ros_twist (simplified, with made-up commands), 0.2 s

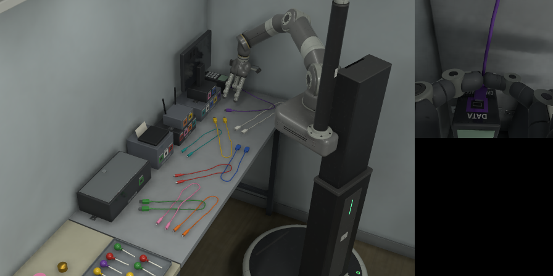R 734 -228 40, 8 5 -100, -40 92 2, 0, tips 0 -13 158, 30 107 170, 0 9 160, -30 107 170. Base. Camera -971 1521 1523, 60 -54 -60, -66 -75 1

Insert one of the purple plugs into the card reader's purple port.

twist: {linear: {x: 0.025, y: 0.006, z: -0.004}, angular: {x: 0.02, y: -0.04, z: 0.00}}
gripper: {position: 0.000}
thumb: {thumb_x: 0.000, thumb_y: 0.000, thumb_z: 0.000}
index: {index_x: 0.000, index_y: 0.000, index_z: 0.000}
middle: {middle_x: 0.000, middle_y: 0.000, middle_z: 0.000}
ring: {ring_x: 0.000, ring_y: 0.000, ring_z: 0.000}
cmd_vel: {linear: {x: 0.000, y: 0.000}, angular: {z: 0.00}}
